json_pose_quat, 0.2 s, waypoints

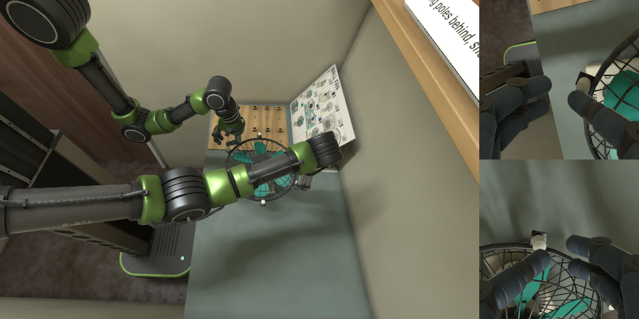R 697 45 210, -2 -20 -98, -12 -97 21, 14, tips 0 -16 146, 12 15 146, -12 15 146. L 430 203 212, -27 8 -96, 92 -28 -28, 14, tips 0 16 145, 12 -15 146, -12 -15 147. Base. Camera 498 -269 877, -1 51 -86, 100 3 0
{"right": {"position": [0.697, 0.045, 0.210], "rotation": [0.103, 0.993, -0.059, -0.006], "gripper": 0.014, "thumb": [0.000, -0.016, 0.146], "index": [0.012, 0.015, 0.146], "middle": [-0.012, 0.015, 0.146]}, "left": {"position": [0.430, 0.203, 0.212], "rotation": [0.112, -0.797, -0.588, 0.084], "gripper": 0.014, "thumb": [0.000, 0.016, 0.145], "index": [0.012, -0.015, 0.146], "middle": [-0.012, -0.015, 0.147]}, "base": [0.000, 0.000, 0.000]}

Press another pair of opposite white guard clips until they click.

{"right": {"position": [0.697, 0.044, 0.198], "thumb": [0.000, -0.017, 0.146], "index": [0.012, 0.015, 0.147], "middle": [-0.012, 0.015, 0.147]}, "left": {"position": [0.429, 0.203, 0.200], "middle": [-0.012, -0.016, 0.147]}}
